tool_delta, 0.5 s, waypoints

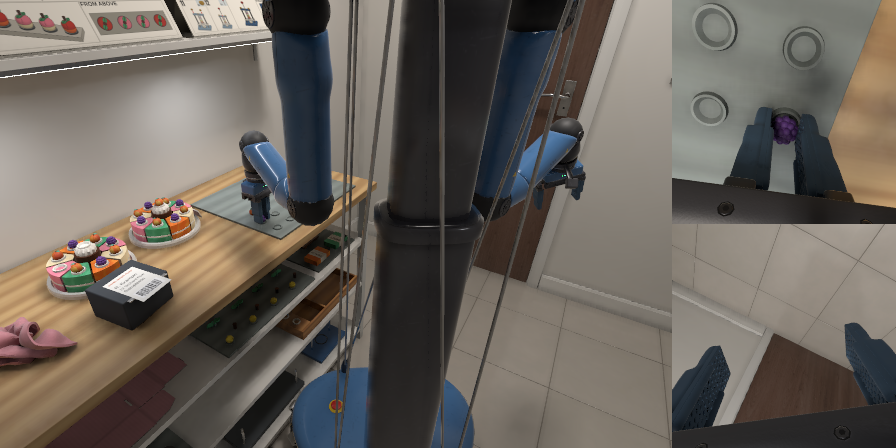R 632 508 1008, 28 93 23, -96 29 -1, 94. L -221 576 1023, 0 100 0, -51 0 -86, 21. Base. Camera 603, 0 51 86, 100 0 0

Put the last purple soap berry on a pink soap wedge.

R500500500 L482542455503492500494 B500500500
